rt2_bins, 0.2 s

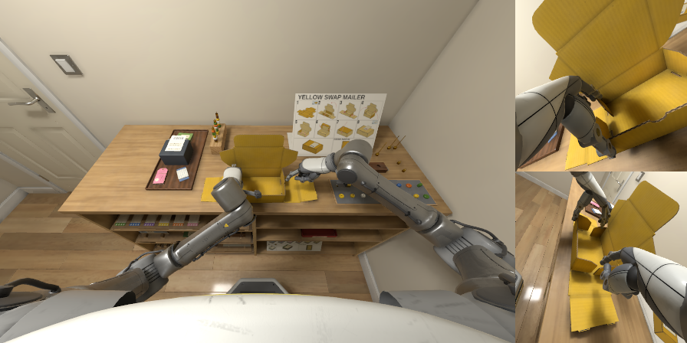R 516 -191 89, -1 0 -100, 48 88 0, 0, tips 27 85 102, 31 119 131, 6 44 71, -11 41 63. L 521 80 67, 18 2 -98, -98 -10 -19, 101, tips 9 8 133, 25 -108 136, 7 -111 133, -11 -103 131. Base. Head 0 52. Camera 126 -2 667, 62 0 -79, 0 -100 0

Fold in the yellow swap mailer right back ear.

0 130 121 126 129 126 102 255 128 128 128 128 128 128 128 128 128 128 128 128 128 128 128 128 128 128 16 128 128 128 128 128 128 128 128 128 128 128 128 128 128 128 128 128
